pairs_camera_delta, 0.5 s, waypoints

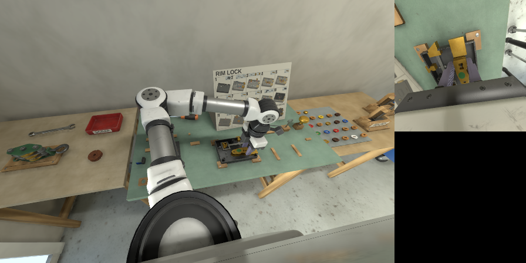R 225 79 599, 0 65 76, 17 75 -64, 30. Base. Head -10 50. Camera 549, 0 -64 -77

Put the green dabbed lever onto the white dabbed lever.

position x=+0 y=+5 z=+6 rotation rx=+0.0 ry=-0.3 rz=-0.2 grip=-30 | head pan=-0.1 tilt=+0.0
